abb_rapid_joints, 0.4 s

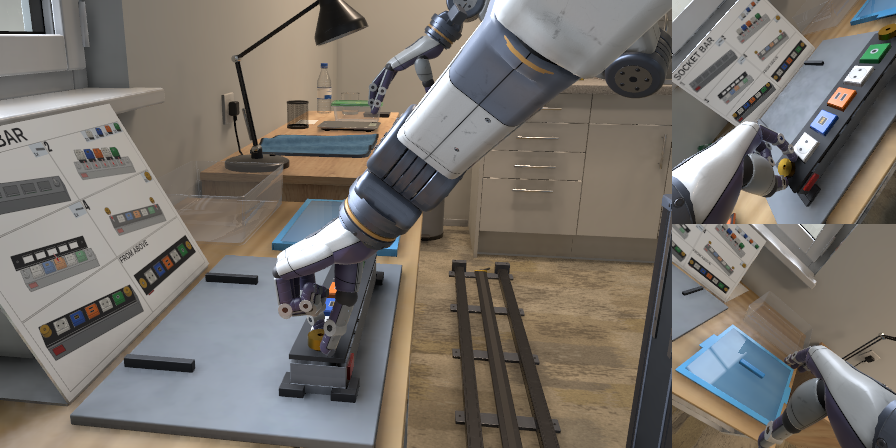R joints -35 23 39 135 46 -75 -8, 309 -410 236, 0 0 -100, 100 0 0, 96, tips 15 -12 123, 21 106 124, 4 106 125, -13 107 122, -28 104 102. L joints 33 64 -91 116 -4 -40 75, 369 235 72, 1 2 -100, -93 36 0, 3, tips 0 -32 124, 30 -56 125, 7 -44 70, -10 -42 62, -22 -41 56. Torso joints 849. Base. Camera 275 823 368, 13 -95 -28, -99 -14 0
T_ROB_R: MoveAbsJ [-34.9,22.9,39.2,135.3,46.0,-74.8,-7.9], vmax, fine, tool0;
T_ROB_R: g_MoveTo 96.0;
T_ROB_R: Set_thumb [14.9,-12.0,123.1];
T_ROB_R: Set_index [21.1,105.6,124.2];
T_ROB_R: Set_middle [3.9,106.3,125.3];
T_ROB_R: Set_ring [-12.6,106.7,121.6];
T_ROB_R: Set_little [-28.1,104.4,102.2];
T_ROB_L: MoveAbsJ [33.0,63.8,-90.5,115.6,-4.4,-40.3,75.0], vmax, fine, tool0;
T_ROB_L: g_MoveTo 3.0;
T_ROB_L: Set_thumb [0.0,-32.3,124.2];
T_ROB_L: Set_index [29.7,-56.1,124.8];
T_ROB_L: Set_middle [6.5,-44.4,70.2];
T_ROB_L: Set_ring [-10.1,-41.9,61.9];
T_ROB_L: Set_little [-21.7,-41.0,55.9];
Set_torso [848.9];
Set_base [0.0,0.0,0.0];

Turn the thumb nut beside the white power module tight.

T_ROB_R: MoveAbsJ [-34.8,22.9,39.1,135.2,46.0,-74.9,-7.9], vmax, fine, tool0;
T_ROB_L: MoveAbsJ [33.1,63.7,-90.5,115.5,-4.4,-40.2,75.0], vmax, fine, tool0;
T_ROB_L: g_MoveTo 18.0;
T_ROB_L: Set_thumb [15.0,-23.0,124.2];
T_ROB_L: Set_index [15.8,-68.2,125.3];
T_ROB_L: Set_middle [6.5,-44.4,69.4];
T_ROB_L: Set_ring [-10.2,-41.9,61.3];
T_ROB_L: Set_little [-21.4,-41.0,56.0];
Set_base [0.0,-0.1,0.0];
